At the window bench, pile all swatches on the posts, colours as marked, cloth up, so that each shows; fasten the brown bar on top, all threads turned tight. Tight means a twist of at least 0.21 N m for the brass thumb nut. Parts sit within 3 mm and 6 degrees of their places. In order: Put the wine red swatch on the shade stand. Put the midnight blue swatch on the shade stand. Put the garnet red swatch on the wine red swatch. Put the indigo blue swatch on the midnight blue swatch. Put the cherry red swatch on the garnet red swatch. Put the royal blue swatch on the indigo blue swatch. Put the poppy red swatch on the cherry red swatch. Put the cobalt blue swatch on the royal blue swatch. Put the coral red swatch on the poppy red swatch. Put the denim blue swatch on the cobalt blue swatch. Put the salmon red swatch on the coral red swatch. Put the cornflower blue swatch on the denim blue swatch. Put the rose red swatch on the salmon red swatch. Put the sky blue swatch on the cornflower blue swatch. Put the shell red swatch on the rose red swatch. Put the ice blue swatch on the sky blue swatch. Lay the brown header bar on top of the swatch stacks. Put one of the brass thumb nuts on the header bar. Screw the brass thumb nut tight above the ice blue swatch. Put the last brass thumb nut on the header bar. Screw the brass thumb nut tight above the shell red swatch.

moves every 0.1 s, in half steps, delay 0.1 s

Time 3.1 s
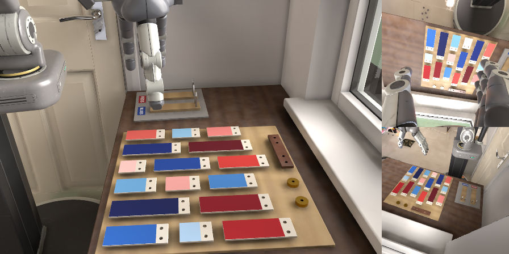C530 R480559397500600500480500598152t500408676i530590678m500590678r470590678e392469438

hold
B501500494
B503500480
B506500462
R499500497 B509500448
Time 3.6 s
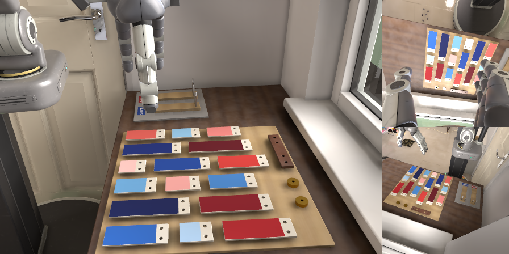C530 R478559393500600500484500599152t500408676i530590678m500590678r470590678e392469437

R499500497 B510500442
B509500444
B507500454
B504500471
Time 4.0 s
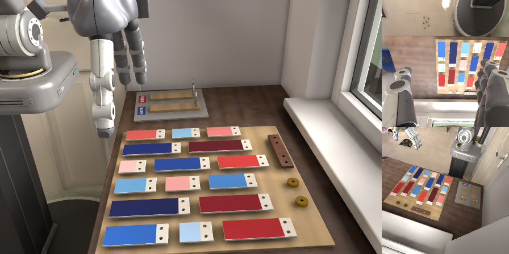C530 R468559377500600500499500600152t500408676i530590678m500590678r470590678e390469434

B502500489
R501500503
hold
hold
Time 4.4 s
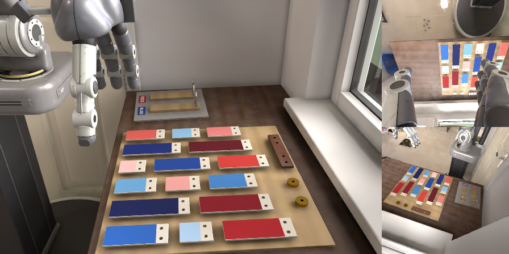C530 R464559373500600500505500600152t500408676i530590678m500590678r470590678e389469433

hold
R513510515500510500500t500505500i500494500m500494500r500494500 B500500500
R526520533500526500500t500512500i500488500m500488500r500488500
R539528546500546500500t500511500i500489500m500489500r500489500
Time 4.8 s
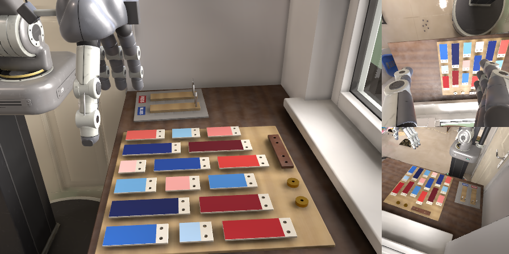C530 R465560374500600500508500600152t500409676i530588678m500588678r470588678e390469433

R546534556500562500500t500509499i500490499m500490499r500490499
R547536557500570500500t500507499i500490499m500490499r500490499
R547536557500572500500t500507500i500489500m500489500r500489500
R548536560501572498500t500507500i500488500m500488500r500488500
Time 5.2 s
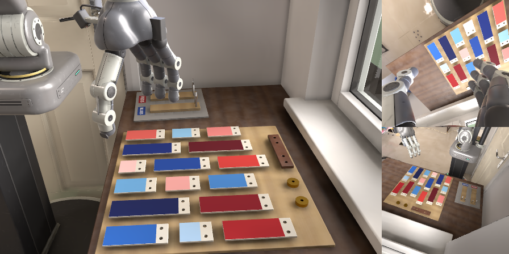C530 R475567385500600500549500587127t500422676i530573678m500573678r470573678e395468435

R548538560499570497500t500507500i500488500m500488500r500488500
R547536559498572499500t500508499i500488500m500488500r500488500e530506499
R547536559500572500500t500509499i500488500m500488500r500488500
R549536558501572498500t500509500i500488500m500488500r500488500
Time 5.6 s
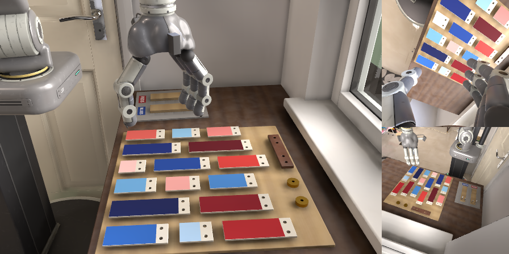C530 R487577400499600500591501542101t500432676i530556678m500556678r470556678e402469436

R549536558501572498500t500510500i500488500m500488500r500488500
R548536560501572498500t500511500i500488500m500488500r500488500
R548536560499572497500t500511500i500490500m500490500r500490500
R548536560499572497500t500511500i500495500m500495500r500495500
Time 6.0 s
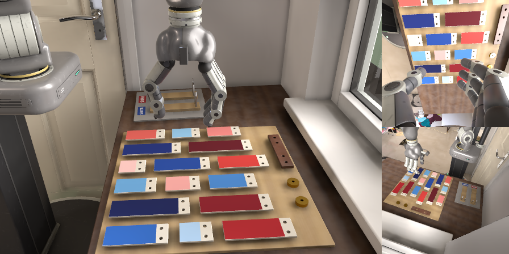C530 R496584411500600500600500495079t500441676i530543678m500543678r470543678e412471436

R547536559501570498500t500512500i500497500m500497500r500497500
R547536557501572498500t500512500e547516503
R549538558498572499500t500502500i500498500m500498500r500498500e550518507
R549536558498572499500t500510498i500493499m500493499r500493499
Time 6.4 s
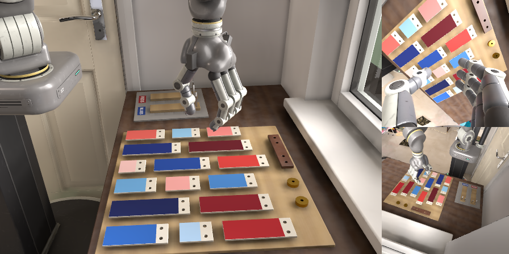C530 R509593425500600500578500437059t500456676i530538678m500538678r470538678e422474437

R548536560499572497500t500502500i500499500m500499500r500499500
R547536559499572497500t500510498i500496499m500496499r500496499
R547538559501570498500t500501500i500503500m500503500r500503500
R547542557499562497500
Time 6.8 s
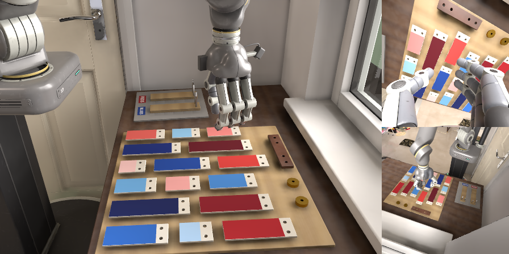C530 R518600437500600499540500408051t500460675i530534678m500534678r470534678e435479441

R543544553498550499500
R533546541501530498500t500499501
R522544524e530526497
R510536512e521520495
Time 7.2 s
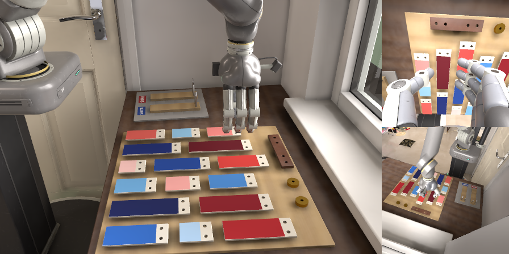C530 R527610448499600499503499400052t500461675i530536678m500536678r470536678e446485446

R504526506e513512497
R503512504e507504499
R500504500e503502499
hold
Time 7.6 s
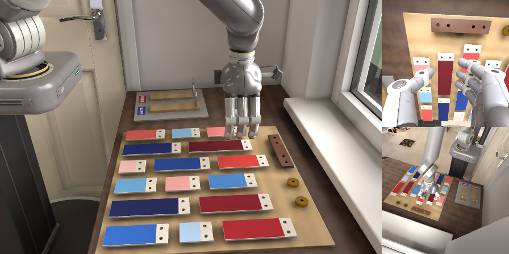C530 R529616450500600500503500400053t500461676i530537678m500537678r470537678e450488445

hold
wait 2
R500504500
R500514500e500516500
R499526502e500528500
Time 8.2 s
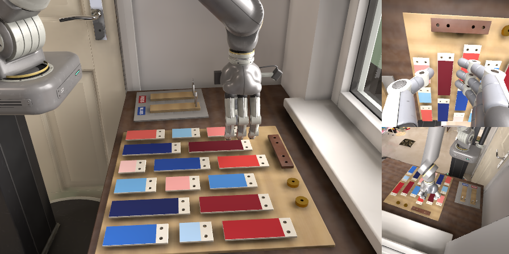C530 R529616450500600500503500400053t500461676i530537678m500537678r470537678e450488445

R500526500e500528500
R500512500e500514500
Re500504500
hold
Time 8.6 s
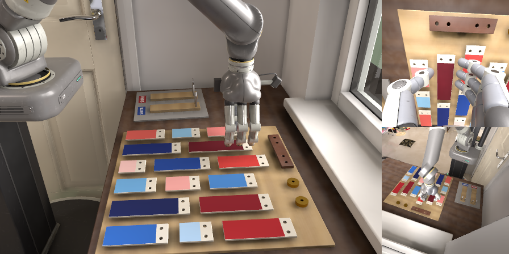C530 R529621450500600500503500400053t500461676i530537678m500537678r470537678e449493445

hold
hold
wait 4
R499512497497500501500
R500522496497498501500
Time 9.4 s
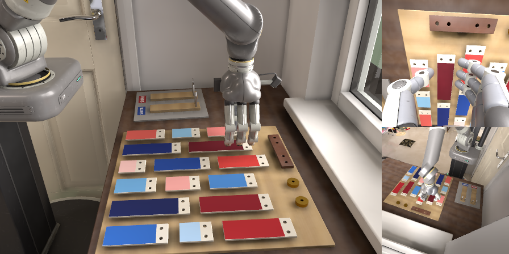C530 R529621450500600499503499400053t500461676i530537678m500537678r470537678e449493445

R501528498
R501526498
R500526500
R500524500
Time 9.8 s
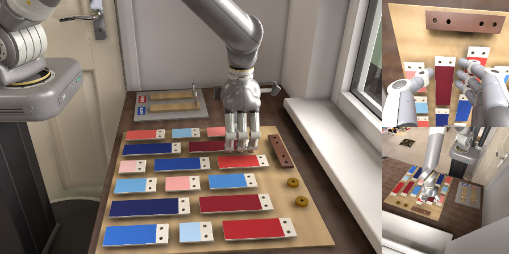C530 R529627449500600499504499400053t500461676i530537678m500537678r470537678e452496445

hold
R498506499
hold
hold
Rt500505500i500496500m500496500r500496500
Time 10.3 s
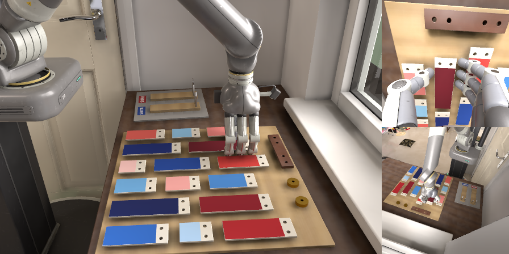C530 R529629449500600499504499400052t500461676i530537678m500537678r470537678e453497445

hold
Rt500501500i500501500m500501500r500501500
Rt500504499i500500501m500500501r500500501
Rt500505499i500499500m500499500r500499500
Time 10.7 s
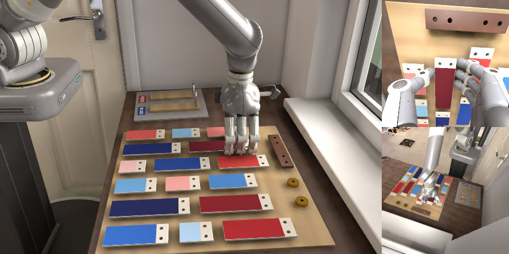C530 R529629450500600499504499400049t500462676i530535678m500535678r470535678e453497445

hold
R498500499t500505500i500498500m500498500r500498500
R499492497
R500470500m500498500r500498500
R500442504t500505499i500497499m500497499r500497499
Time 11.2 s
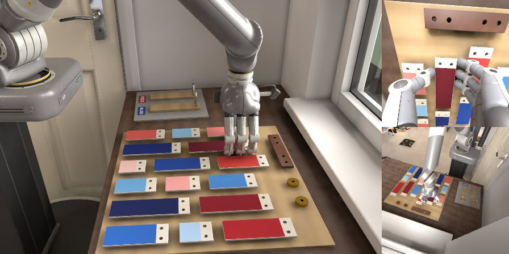C530 R529629449500600499504499400047t500464676i530534678m500534678r470534678e453497445

R492428521i500496499m500496499r500496499
R481426542e462460519
R471442566
R465468583
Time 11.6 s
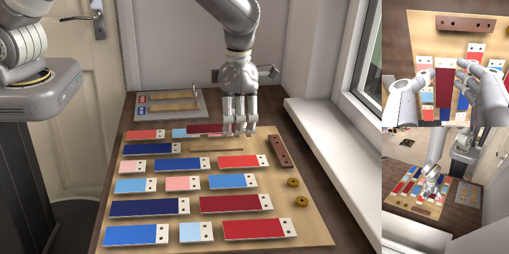C530 R527615454500600499504499400046t500464676i530534678m500534678r470534678e446489448

R463488596501498503500
R462496599
R459498596502498501500
R459500596
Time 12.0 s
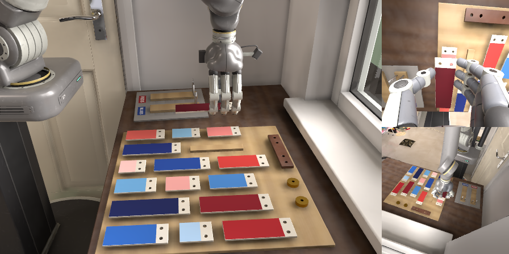C530 R520610471500600499505499400046t500464676i530534678m500534678r470534678e441483457

R459500596500498500500
R461500597e492492530
R461498597502498501500
R459498596
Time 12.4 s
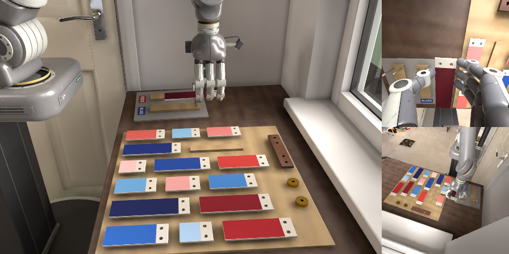C530 R510610495500600499506499400046t500464676i530534678m500534678r470534678e438480465

R461498597502498501500
R461500597
R460502594502498501500
R460502594
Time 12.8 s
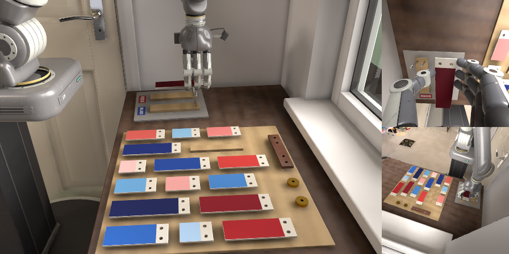C530 R501610517500600499507499400046t500464676i530534678m500534678r470534678e437480473

R467506580500498500500
R478516554
R488518528e516510508
R496510509e510506498
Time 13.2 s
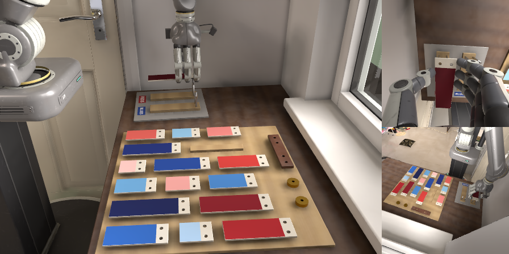C530 R494612534500600499508499400046t500464676i530534678m500534678r470534678e439481481

R500502500
hold
hold
hold
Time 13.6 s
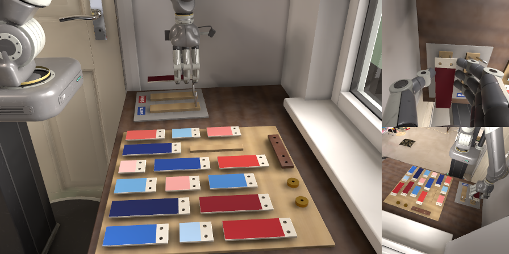C530 R494613535500600499508499400046t500464676i530534678m500534678r470534678e440482481

hold
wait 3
R501510498502500501500
R503518499
R503514499502500501500
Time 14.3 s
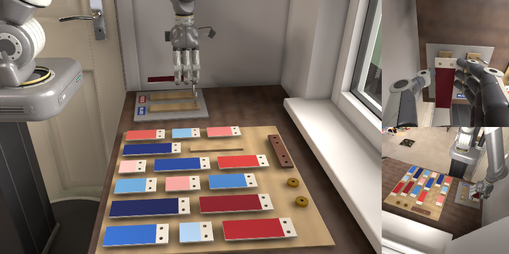C530 R494615535499600500508500400046t500464676i530534678m500534678r470534678e440482481

R500504500
hold
R501500498
hold
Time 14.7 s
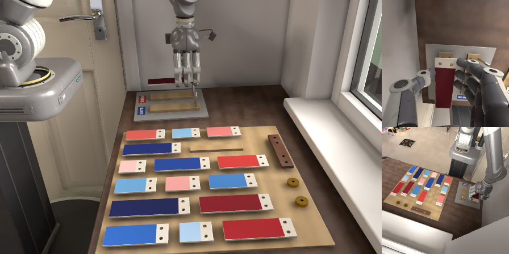C530 R494616535499600501508501400046t500464676i530534678m500534678r470534678e442483481

R500504500
R499512502
R500520500
R498514499
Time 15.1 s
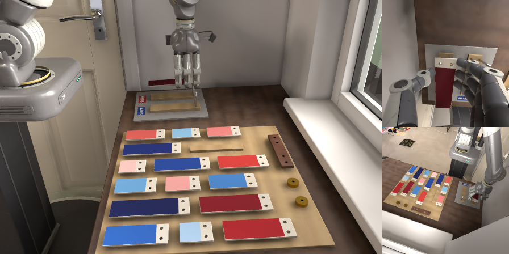C530 R494617535499600501508501400046t500464676i530534678m500534678r470534678e442483481

R498504499
R500500500
hold
hold
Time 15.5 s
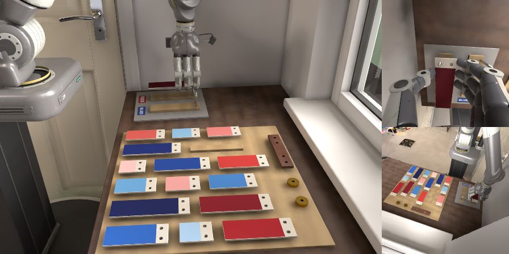C530 R494619535499600501508501400046t500464676i530534678m500534678r470534678e443484481

R499502502
R499514502
R500526500
R501534498
R501534498
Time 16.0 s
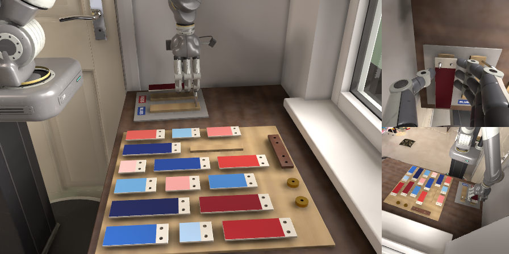C530 R494622535499600501508501400046t500464676i530534678m500534678r470534678e445485482

R500528500
R500518500
R500508500
hold
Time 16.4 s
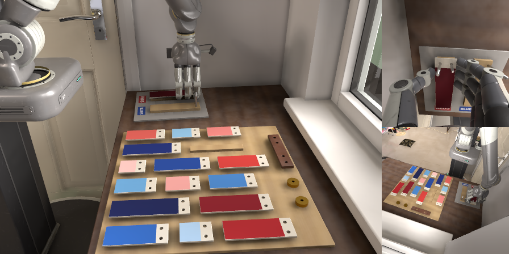C530 R494628535499600501508501400046t500464676i530534678m500534678r470534678e448488484

hold
R498500499i500498500m500498500r500498500
Rt500501500i500499500m500499500r500499500
R500500500t500499500i500501500m500501500r500501500
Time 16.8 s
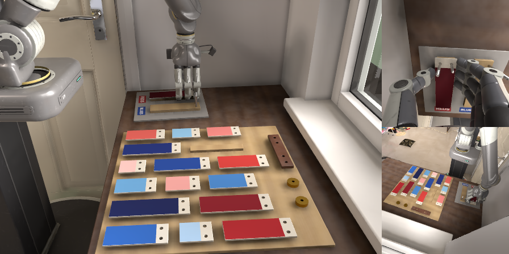C530 R494629535499600501508501400046t500464676i530534678m500534678r470534678e448488484

Rt500498500i500502500m500502500r500502500
Rt500498500i500503500m500503500r500503500
Ri500502500m500502500r500502500
R500496500t500498500i500501500m500501500r500501500
R500478500t500499500
R501456498
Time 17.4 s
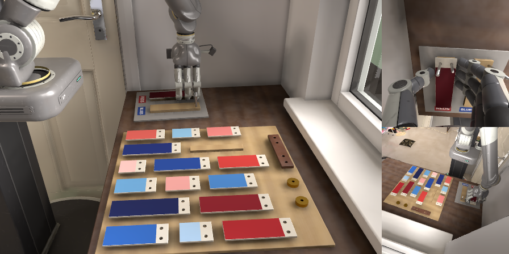C530 R494628535499600501508501400052t500461676i530537678m500537678r470537678e448488484

R500428496e464470478
R499412488
R497430452
R495464415
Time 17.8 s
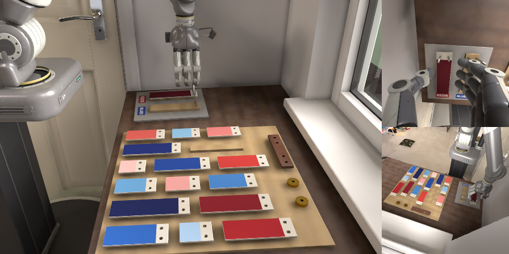C530 R494612532500600501508501400052t500461676i530537678m500537678r470537678e440482480

R495490393
R495500388499502502500
R494502390
R494502390e472488462
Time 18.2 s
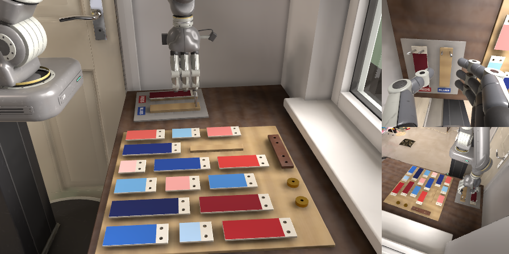C530 R493610512499600501508501400052t500461676i530537678m500537678r470537678e431476471

R494504390
R495504388498502499500
R494502390
R494502390
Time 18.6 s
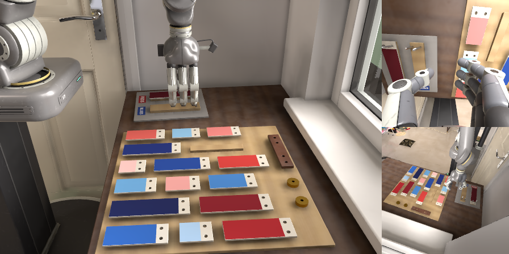C530 R492610485500600501507501400052t500461676i530537678m500537678r470537678e424473464

R496504391497502501500
R496504391
R494502390e490502466
R494502390e492504462
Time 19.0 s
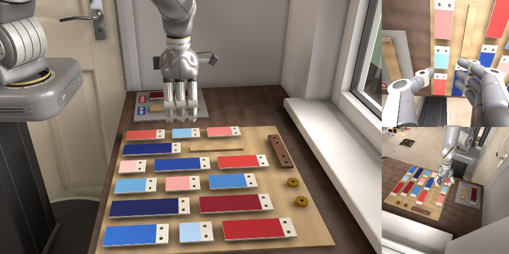C530 R491611464499600500506500400052t500461676i530537678m500537678r470537678e421473458

R494502390498502499500
R494504390
R494502390
R494502390
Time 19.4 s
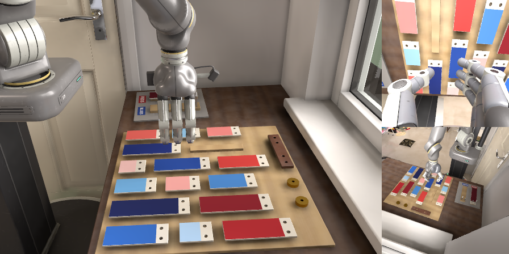C530 R489612436500600500505500400052t500461676i530537678m500537678r470537678e419474450

R494504390497502501500
R494504390e503516454
R495502393e500518451
R495504393498502499500
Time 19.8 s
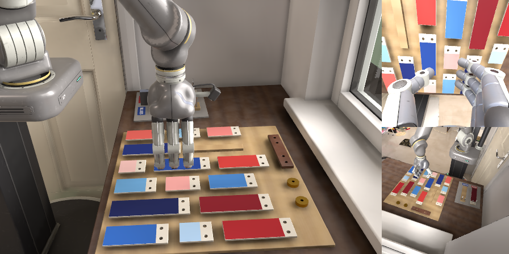C530 R488612412499600499505499400052t500461676i530537678m500537678r470537678e420477441

R494518399
R496534413
R498542445
R499542479
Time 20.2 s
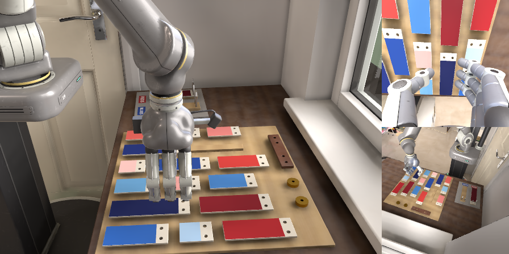C530 R487618391499600499504499400052t500461676i530537678m500537678r470537678e422483430

R501536498
R501526503
R499514502
hold
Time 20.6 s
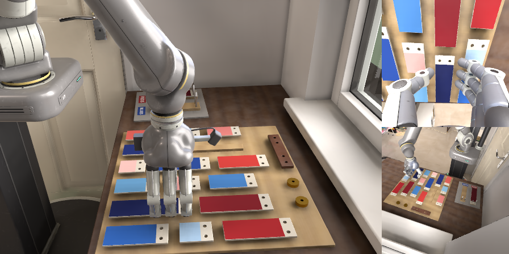C530 R487625390499600499504499400052t500461676i530537678m500537678r470537678e425486426

hold
hold
R499510502
R501520503
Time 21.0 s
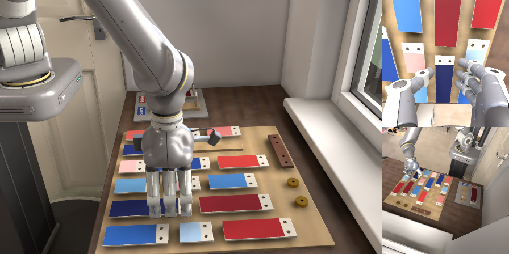C530 R487625390500600498504498400052t500461676i530537678m500537678r470537678e425486426

R501524503
R500520500
R498510499
hold
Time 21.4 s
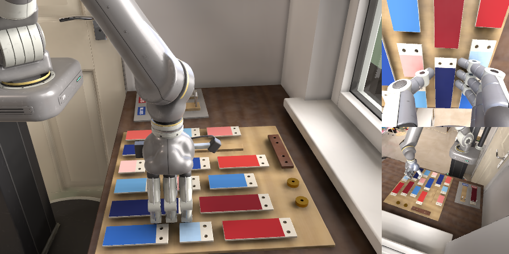C530 R487629391500600499504499400052t500461676i530537678m500537678r470537678e427488424

hold
R500504500t500501500r500499500
Rt500504500i500498500m500498500r500498500
Rt500505499i500497500m500497500r500497500
Rt500505499
